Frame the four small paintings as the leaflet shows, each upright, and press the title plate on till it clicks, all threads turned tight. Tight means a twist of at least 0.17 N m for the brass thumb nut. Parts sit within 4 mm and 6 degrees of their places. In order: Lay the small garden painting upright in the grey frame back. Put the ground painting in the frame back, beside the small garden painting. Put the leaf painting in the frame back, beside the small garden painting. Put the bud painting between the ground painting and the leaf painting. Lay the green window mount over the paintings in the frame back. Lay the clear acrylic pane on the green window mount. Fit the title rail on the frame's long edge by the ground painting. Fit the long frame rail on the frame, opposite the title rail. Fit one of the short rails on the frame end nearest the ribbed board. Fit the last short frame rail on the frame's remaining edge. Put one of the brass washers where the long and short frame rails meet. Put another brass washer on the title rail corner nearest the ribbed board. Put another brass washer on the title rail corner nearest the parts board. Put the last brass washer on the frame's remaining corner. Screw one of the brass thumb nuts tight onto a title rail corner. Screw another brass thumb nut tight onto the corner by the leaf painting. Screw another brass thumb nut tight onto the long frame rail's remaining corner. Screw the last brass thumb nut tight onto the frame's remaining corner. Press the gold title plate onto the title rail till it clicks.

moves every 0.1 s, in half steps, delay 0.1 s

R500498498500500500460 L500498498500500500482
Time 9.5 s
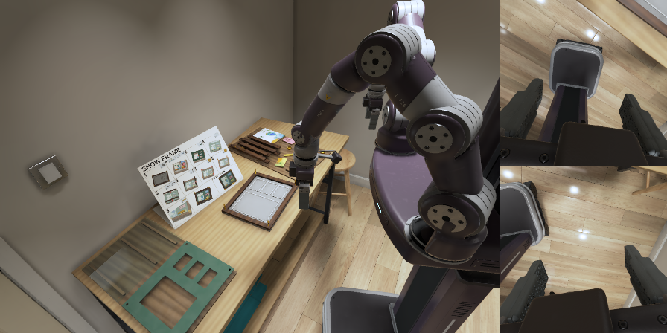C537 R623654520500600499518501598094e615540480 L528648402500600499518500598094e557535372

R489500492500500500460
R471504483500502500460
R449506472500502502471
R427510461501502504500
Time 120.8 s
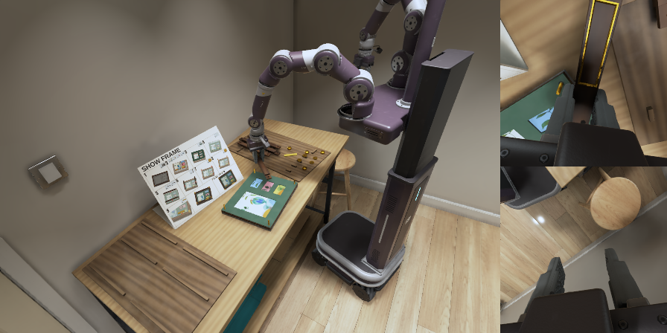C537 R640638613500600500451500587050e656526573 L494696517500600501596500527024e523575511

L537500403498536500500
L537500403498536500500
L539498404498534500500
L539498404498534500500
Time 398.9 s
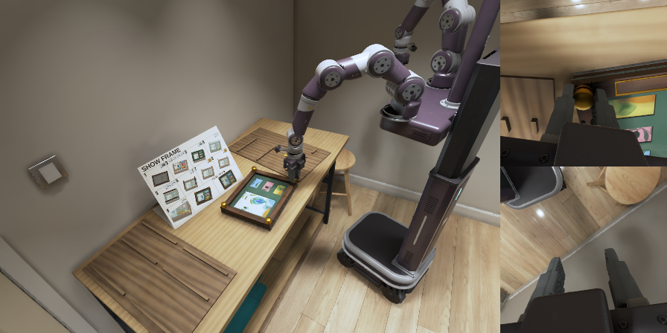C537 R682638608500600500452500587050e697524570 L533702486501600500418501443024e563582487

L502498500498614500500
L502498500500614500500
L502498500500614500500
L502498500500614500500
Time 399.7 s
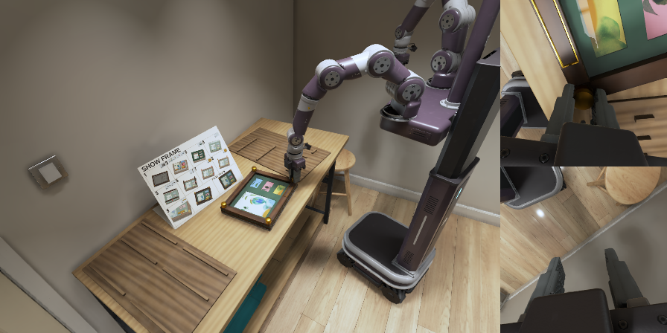C537 R682638608500600500452500588050e697524570 L533702486500600500459500591024e563581487

L502498500498614500500
L502498500498614500500
L502498500498614500500
L502498500498614500500
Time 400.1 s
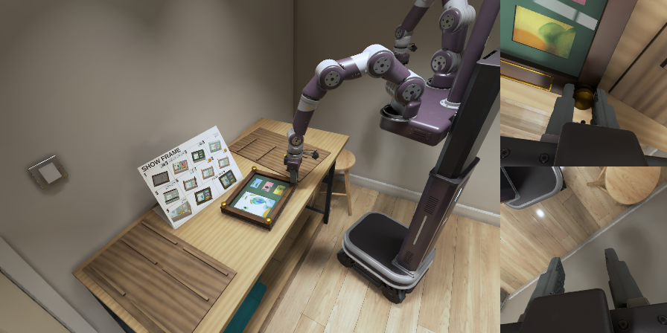C537 R682638608500600500452500588050e697524570 L533702487500600500544500590024e563581487

L502498500498614500500
L502498500498614500500
L502498500498614500500
L502498500498614500500
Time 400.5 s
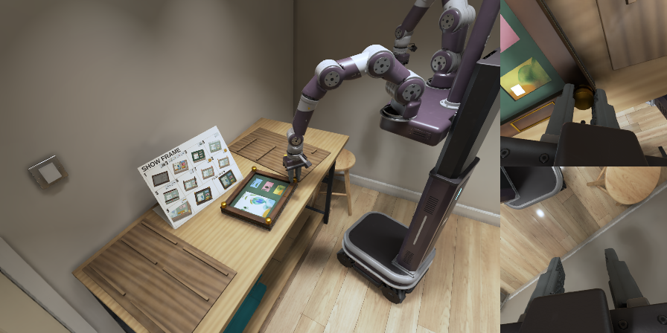C537 R682638608500600500452500588050e697524570 L533703487500600500597500523024e562581487

L502498500500614502500
L502498500500614502500
L502498500500614500500
L502498500498610500500
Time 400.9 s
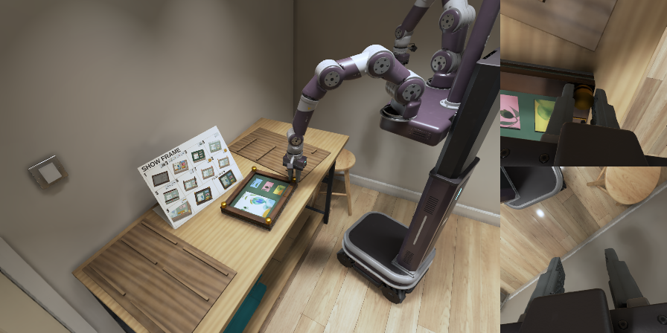C537 R682638608500600500452500588050e697524570 L533703487500600500586500449024e562581487

Re500500500 L502498500498594502500e508504501
L502498500500572500500
L502498500500540500500
hold
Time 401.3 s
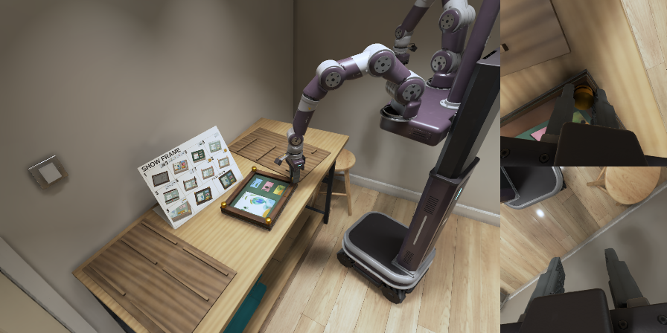C537 R682638608500600500452500588050e697524570 L533703487500600500531500405024e563582487

L502498500500502500500
hold
hold
L502498500500500500510
L502498500500500500509
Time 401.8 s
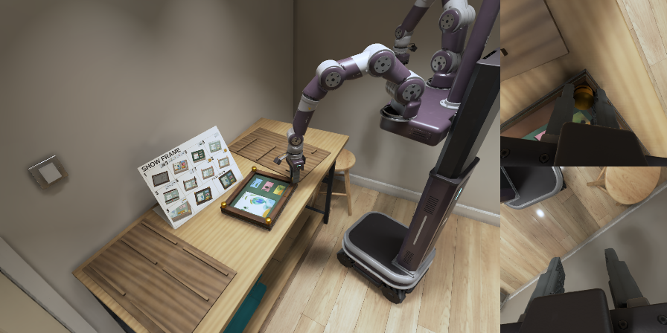C537 R682638608500600500452500588050e697524570 L533703487500600500525500403024e563582487

hold
hold
L502498500500496500500
L502498500500476500500
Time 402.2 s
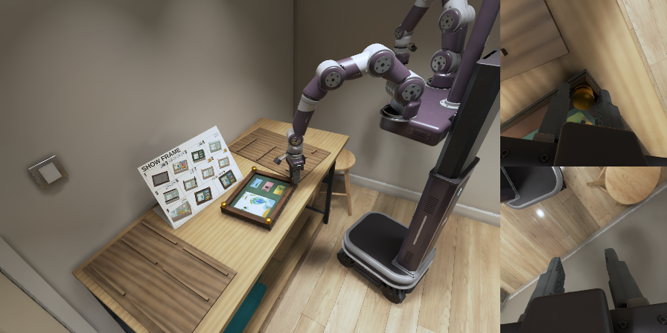C537 R682638608500600500452500588050e697524570 L533703487500600500525500403033e563582487

L502498500500450500500
L502498500500420502500
L502498500500396502500
L504498499502388500500
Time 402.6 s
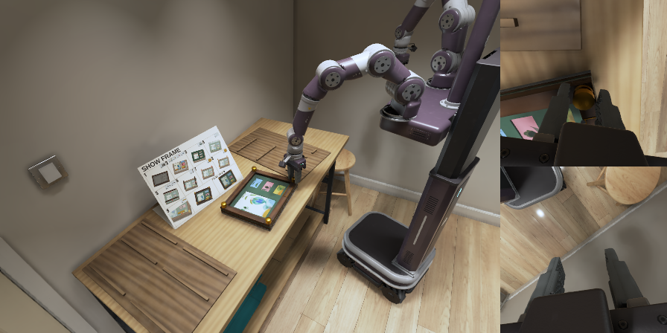C537 R682638608500600500452500588050e697524570 L533703487500600500567500426033e563582487

L502498500502386500500
L502498500500386500500
L502498500500386500500
L502498500500386500500
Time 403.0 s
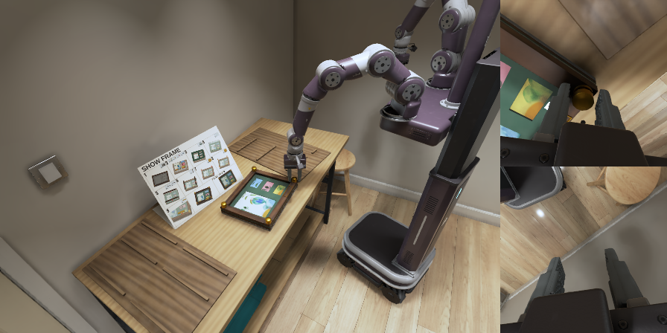C537 R682638608500600500452500588050e697524570 L533703487500600500600500504033e563582487

L502498500500386500500
L502496500502386500500
L502496498502386502500
L502498498500386500500
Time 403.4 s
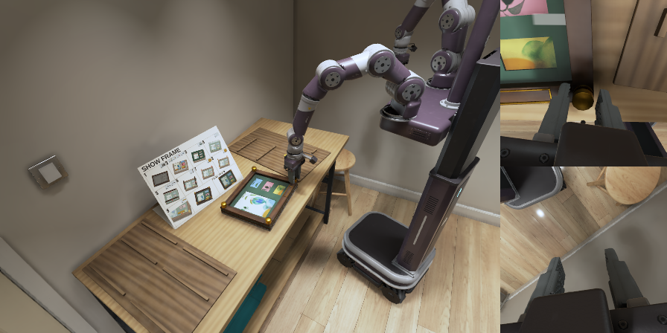C537 R682638608500600500452500588050e697524570 L533703487500600500560500580033e563582487

L504498499500386500500
L502498500500388500500
L502498500502388500500
L502498500502386502500
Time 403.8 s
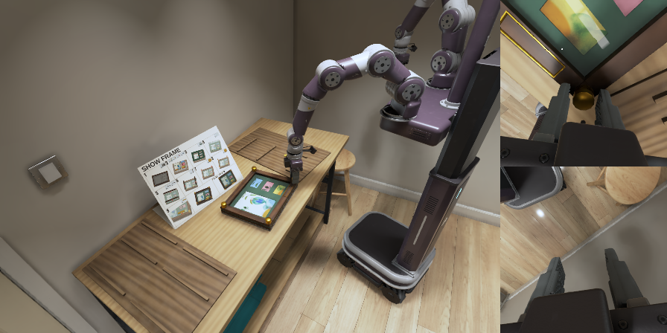C537 R682638608500600500452500588050e697524570 L533703486500600499477501597033e563582487

L502498500500386502500
L502498500500386500500
L502498500502386500500
L502498500502386500500
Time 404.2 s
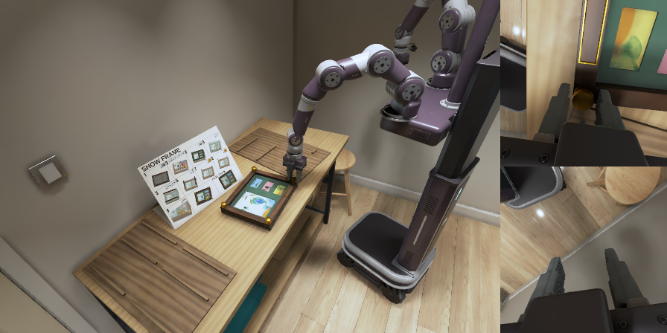C537 R682638608500600500452500588050e697524570 L533703486500600499410501544033e563582487

L502498500500386500500
L502496500500386502500
L504496499500386502500
L504498499500386500500
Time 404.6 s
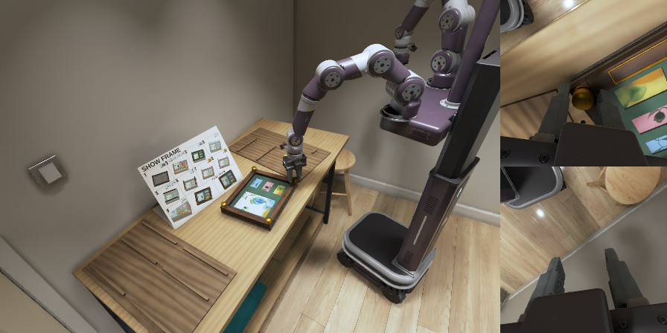C537 R682638608500600500452500588050e697524570 L533703486500600500409500459033e563582487

L502498500500390500500
L500498500500406502500
L502498500500428502500
L504498499500460500500
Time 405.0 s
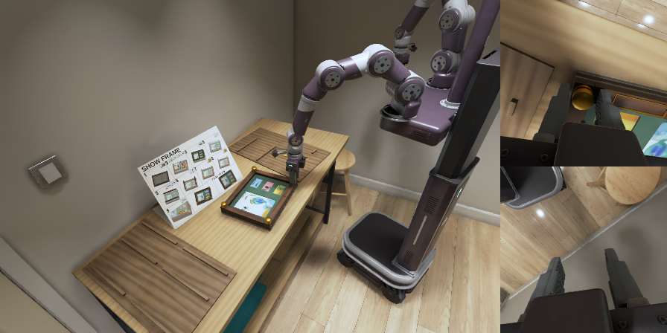C537 R682638608500600500452500588050e697524570 L533703486500600500457500410033e563582487

hold
hold
L502498500500500500482
hold
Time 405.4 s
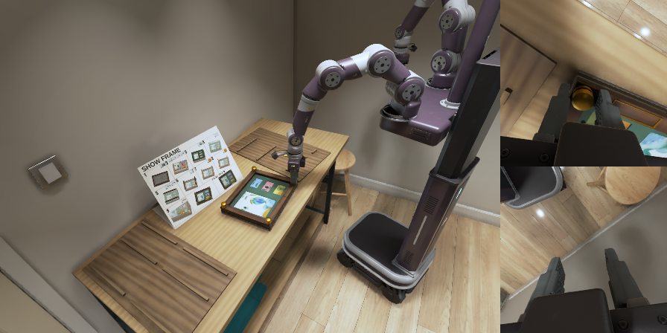C537 R682638608500600500452500588050e697524570 L533703486500600500474500403033e563582487

hold
hold
L502498500500504500500
L502498500500526500500
L502498500500552500500
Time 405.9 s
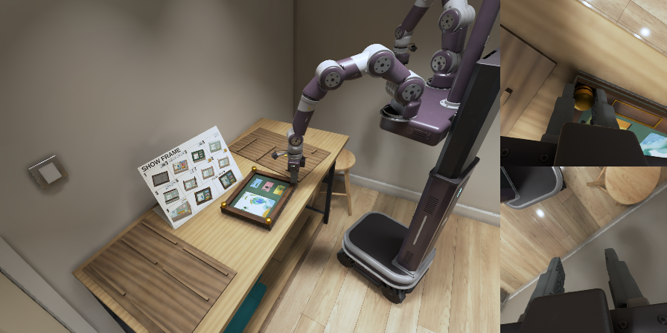C537 R682638608500600500452500588050e697524570 L533703486501600500473500404024e563582487

L502498500500580500500
L502498500500602500500
L502498500500612500500
L502498500500614500500
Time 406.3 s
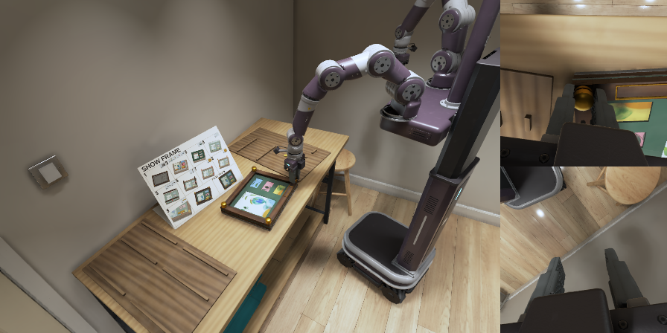C537 R682638608500600500452500587050e697524570 L533703486501600500425500434024e563582487

L502498500500614500500
L502498500500614500500
L502498500498614500500
L502498500498614500500
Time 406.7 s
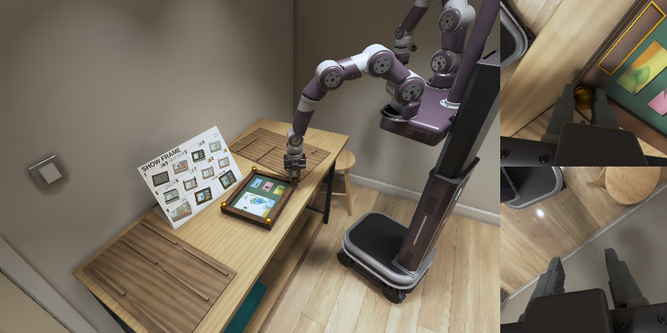C537 R682638608500600500452500588050e697524570 L533703486500600500401500516024e563582487

L502498500500614500500
L502498500500612500500
L502498500500614500500
L502498500498614500500
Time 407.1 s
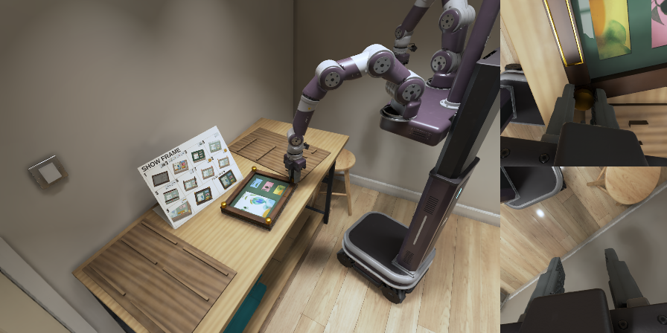C537 R682638608500600500452500588050e697524570 L533703486500600500449500586024e563582487

L504498499498614500500
L504498499498614500500
L504498499498614500500
L504498499498614500500
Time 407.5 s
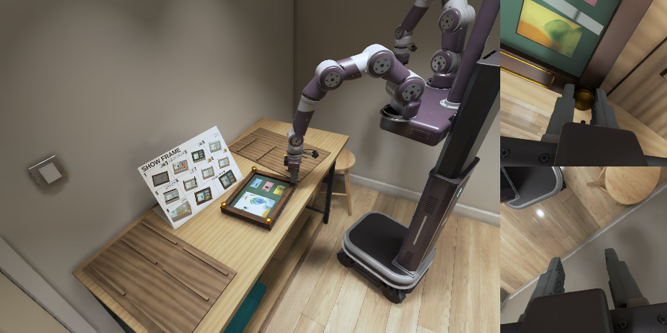C537 R682638608500600500452500588050e697524570 L533703487500600500534500594024e563582487

L504498499498614500500
L502498500498614500500
L502498500498614500500
L502498498498614500500
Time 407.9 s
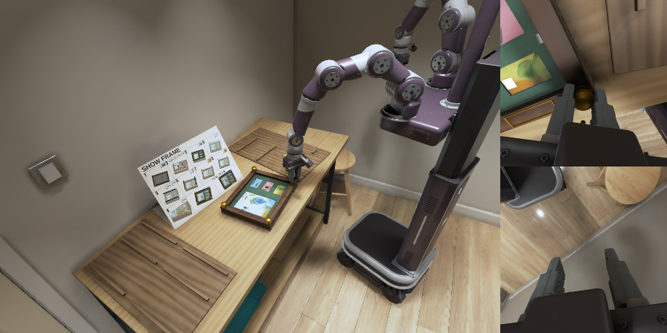C537 R682638608500600500452500588050e697524570 L533703487500600501590500544024e563582487

L502498498498614500500
L502498498500614500500
L502498500500614500500
L502498500500610502500
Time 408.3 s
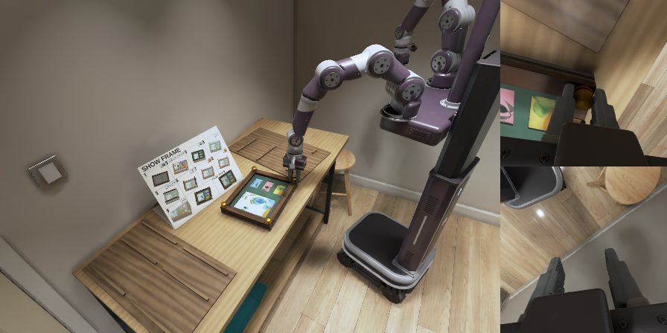C537 R682638608500600500452500588050e697524570 L533703487500600500591500458024e563582487

L502498500500594502500
L502498500500572500500
L502498500500540500500
hold
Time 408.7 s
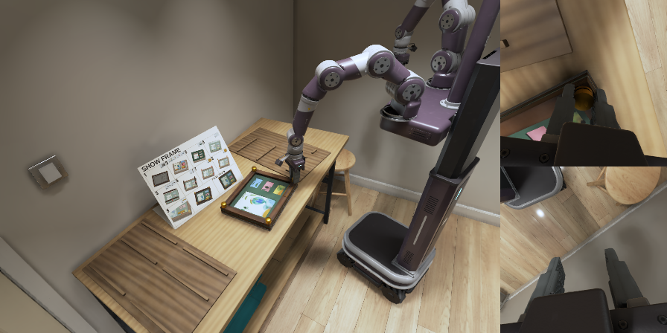C537 R682638608500600500452500587050e697524570 L533703487501600500531500405024e563582487

L502498500500502502500
hold
hold
L502498500500500500510
